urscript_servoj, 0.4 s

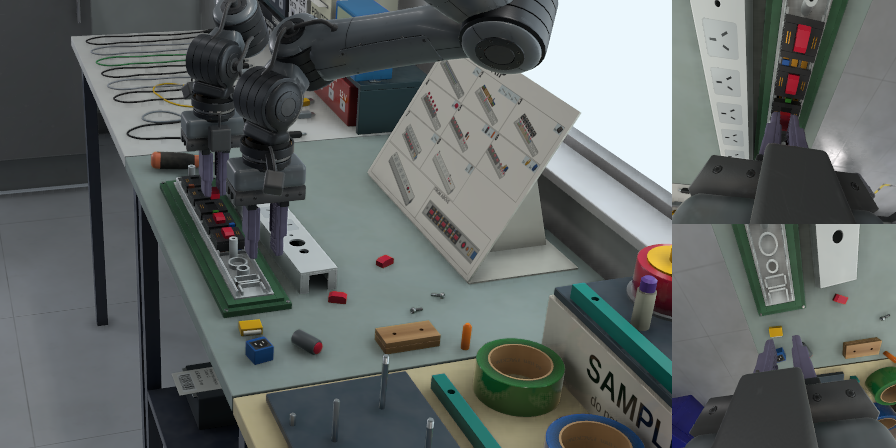R joints 59 12 -131 124 -67 -50 114, 98 -99 119, -1 0 -100, 100 -1 -1, 25. L joints 34 50 -108 123 -43 -60 50, 103 193 77, 0 1 -100, -100 1 0, 13. Torso joints 638. Base. Camera -280 -1317 786, 33 83 -44, 94 -34 5
servoj([1.0338, 0.2011, -2.2798, 2.1684, -1.1683, -0.8799, 1.9825]) # right
rq_move(188) # right
servoj([0.5918, 0.8689, -1.8918, 2.1395, -0.7448, -1.0556, 0.8803]) # left
rq_move(221) # left
set_torso([0.638])
set_base([0.000, 0.000, 0.0000])

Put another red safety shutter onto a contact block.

servoj([1.0332, 0.1997, -2.2797, 2.1673, -1.1701, -0.8797, 1.9843]) # right
servoj([0.5878, 0.8771, -1.9296, 2.1092, -0.6353, -1.0434, 0.7987]) # left
rq_move(255) # left
set_base([0.000, 0.000, 0.0002])
